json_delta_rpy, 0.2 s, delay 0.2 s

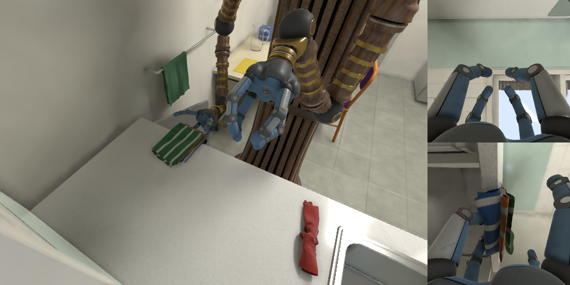R 407 -297 912, 100 5 -6, 8 -70 71, 138, tips 0 -30 179, 128 0 169, 0 128 169, -29 0 179. L 632 109 1359, 86 12 -50, -45 65 -61, 48, tips 0 34 179, 34 0 179, 0 -34 179, -33 0 179. Camera 936 250 1701, -53 -40 -75, -61 79 0

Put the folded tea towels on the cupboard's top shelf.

{"right": {"position": {"x": 0.1, "y": -0.4, "z": 0.4}}}
